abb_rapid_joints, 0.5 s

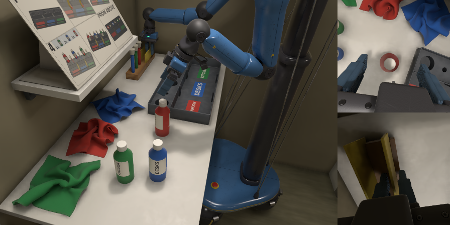R joints 7 31 55 0 -86 84, 610 -279 58, 0 0 -100, -100 1 0, 20. L joints 30 -18 144 10 -100 -17, 358 336 234, 46 8 -88, 17 -99 0, 94. Torso joints 767. Base. Camera 164 1080 704, 18 -77 -62, -97 -25 3
T_ROB_R: MoveAbsJ [6.8,31.2,54.9,-0.2,-86.1,83.7], vmax, fine, tool0;
T_ROB_R: g_MoveTo 20.2;
T_ROB_L: MoveAbsJ [30.3,-17.7,143.9,9.5,-99.7,-16.7], vmax, fine, tool0;
T_ROB_L: g_MoveTo 94.0;
Set_torso [767.1];
Set_base [0.0,0.0,0.0];

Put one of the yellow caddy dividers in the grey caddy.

T_ROB_R: MoveAbsJ [7.1,31.5,53.2,0.1,-84.6,83.3], vmax, fine, tool0;
